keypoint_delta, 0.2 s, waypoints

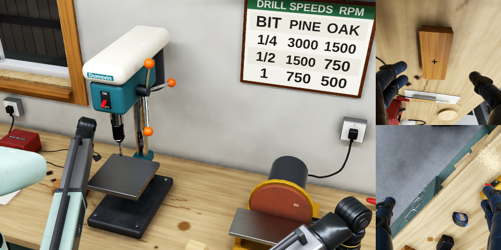R 352 909 709, 0 100 0, -43 0 90, 126, tips 0 -75 146, 12 74 147, -12 74 147. L -463 1058 1376, -34 94 7, -18 0 -98, 93, tips 0 56 146, 12 -54 147, -12 -54 147. Camera 1170, -1 52 85, 100 1 0

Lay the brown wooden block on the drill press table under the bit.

R500500500 L504515503495499496497500505t500500500i500500500m500500500
